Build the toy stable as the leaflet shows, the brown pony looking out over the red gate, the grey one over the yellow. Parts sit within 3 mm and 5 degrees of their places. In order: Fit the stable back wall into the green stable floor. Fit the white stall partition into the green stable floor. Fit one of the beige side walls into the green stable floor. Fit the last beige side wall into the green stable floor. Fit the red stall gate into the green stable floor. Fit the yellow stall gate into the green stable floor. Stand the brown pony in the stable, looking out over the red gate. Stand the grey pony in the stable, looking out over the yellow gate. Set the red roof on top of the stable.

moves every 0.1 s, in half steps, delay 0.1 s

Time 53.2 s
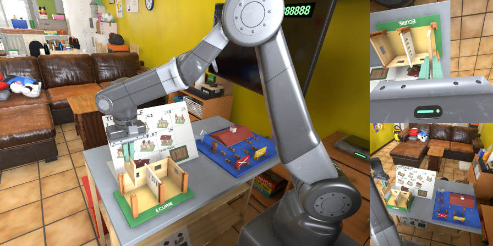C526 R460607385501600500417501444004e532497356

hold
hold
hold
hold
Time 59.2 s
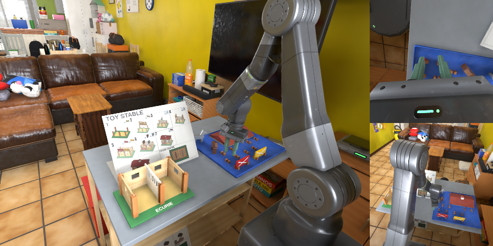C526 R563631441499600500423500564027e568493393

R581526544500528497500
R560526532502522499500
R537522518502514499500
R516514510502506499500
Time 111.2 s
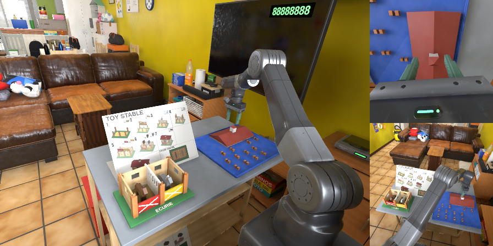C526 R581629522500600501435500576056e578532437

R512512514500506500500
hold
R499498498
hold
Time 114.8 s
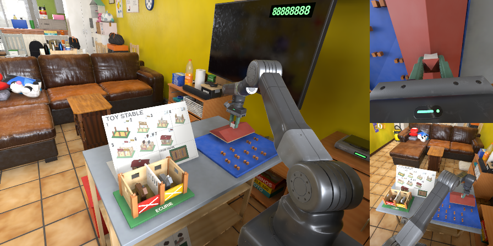C526 R584635524500600500440500580030e579539441

R467414438
R458426425
R452438417
R448448413
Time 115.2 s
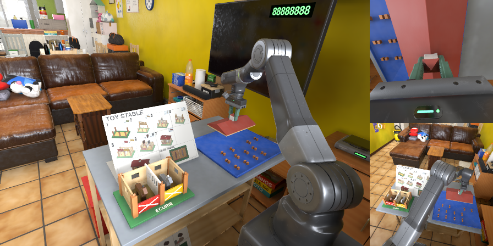C526 R576618510500600500440500580030e576520429

R447456411
R442464410498502501500
R441470408
R438474408
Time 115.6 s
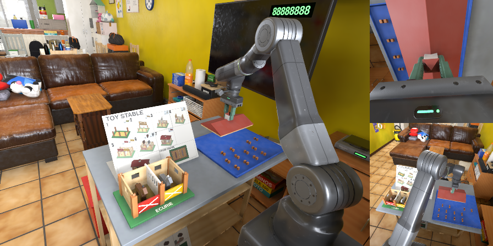C526 R565610492500600500440500580030e572506414

R437476409
R434482409
R432486410
R431488412
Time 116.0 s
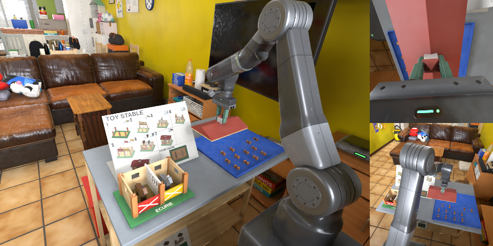C526 R551606472500600500440500580030e568496399

R431488412
R431492414
R431494414
R428498414
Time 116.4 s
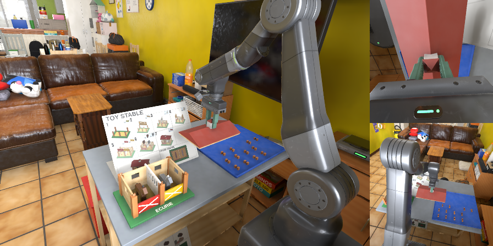C526 R536605454500600500440500580030e564491386

R426498416
R425500417
R425502420
R425506420
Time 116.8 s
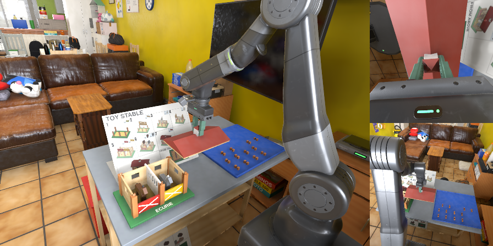C526 R520605436500600500440500580030e560488377

R423506421498502501500
R422508422
R421510425
R420514426
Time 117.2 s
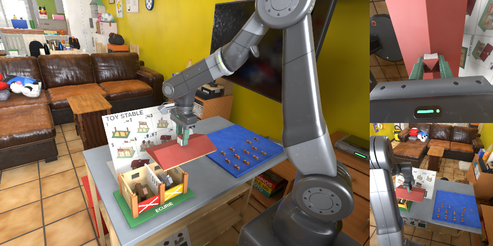C526 R503607419500600500441500581030e553488370

R420516429
R421520434
R427522441
R446524457
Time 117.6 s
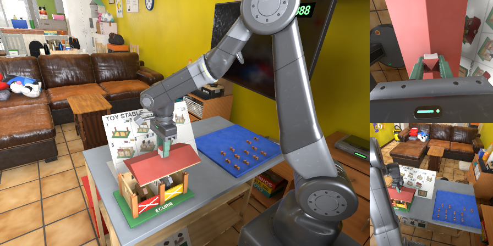C526 R486612404500600500441500581030e544491364

R468520475
R486512491
hold
hold
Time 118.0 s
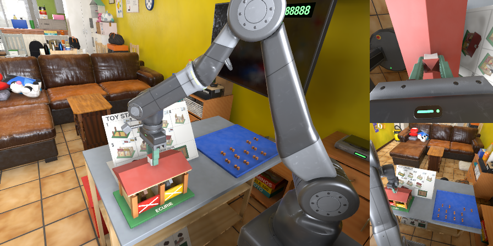C526 R479616399500600499441500581030e537495363

R503496500
hold
hold
R504496502
R507496502
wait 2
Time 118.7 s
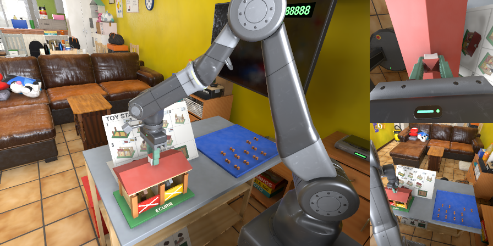C526 R480616400500600499441500581030e538495363

hold
R502504499
R503510500502500499500
R503512500
R503512500
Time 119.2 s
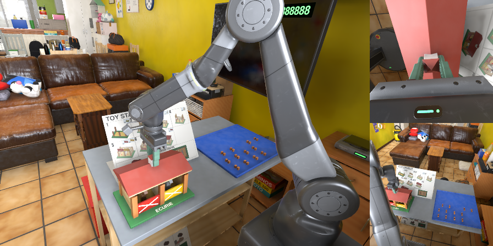C526 R480617400500600500441500581030e537495363

R503512500
R503510500
R502504499
R503500497
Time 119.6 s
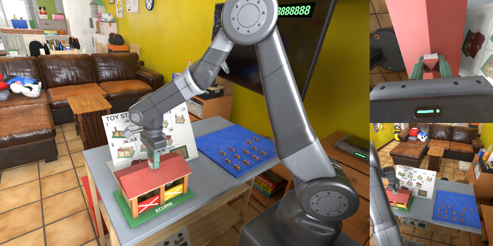C526 R480620400500600500441500581030e535496364

hold
hold
R503500500500500500526
hold
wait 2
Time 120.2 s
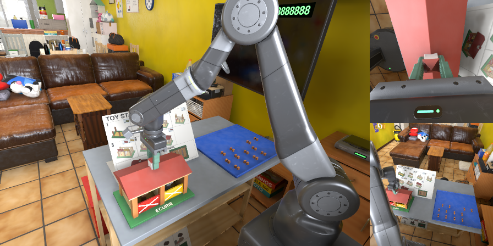C526 R480620400500600500441500581030e535496364

hold
hold
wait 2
R502482499
R502462499
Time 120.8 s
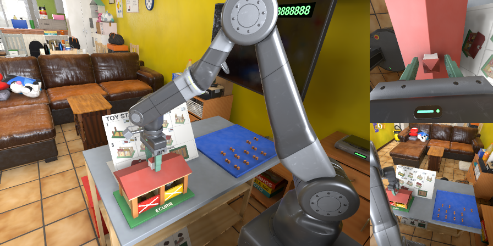C526 R480620400500600500441500581056e535496364

R504440499
R507424499
R519416491
R534418481
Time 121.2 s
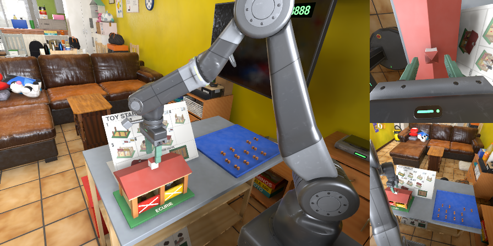C526 R480609400500600500441500581056e541492361

R555430468
R569442461
R577458457
R575470458
